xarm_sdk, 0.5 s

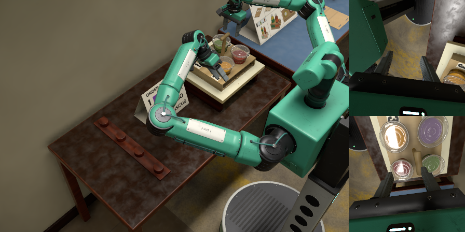R 608 -217 376, 0 0 -100, 100 2 0, 60. L 436 71 388, -55 -27 -79, 84 -23 -50, 59. Base. Camera -230 1053 1526, 44 -46 -77, -72 -69 0
right.set_servo_cartesian([607.9, -217.1, 376.3, -180.0, 0.2, 90.9])
right.set_gripper_position(465)
left.set_servo_cartesian([435.7, 71.5, 388.3, -147.8, 20.7, 87.2])
left.set_gripper_position(460)
base.move(0.0, 0.0, 0.0)

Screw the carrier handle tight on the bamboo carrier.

finish()
